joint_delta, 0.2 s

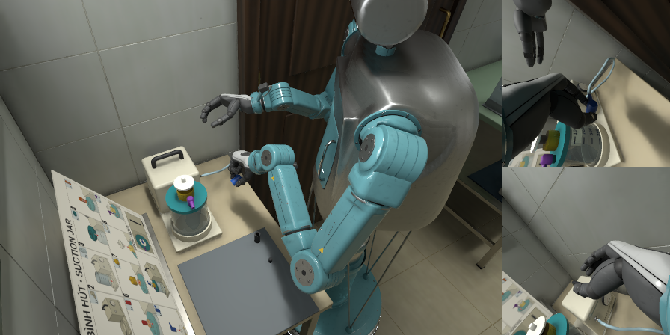R joints 8 20 -33 135 -18 -58 113, 470 -80 1053, 61 73 -31, 77 -64 0, 30, tips 15 24 124, 21 70 125, 4 70 126. L joints 21 21 -54 128 2 -77 9, 380 20 915, 32 8 -94, -64 76 -15, 6, tips 15 -33 124, 16 -61 125, 7 -45 63. Torso joints 355. Base. Camera 253 738 1687, 8 -71 -70, -99 -12 1

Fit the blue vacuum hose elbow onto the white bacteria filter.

R500500500500500499500501t500500500i500500500m500500500 L551493587521671433505494t503475490i504524490m500500500 B500500500
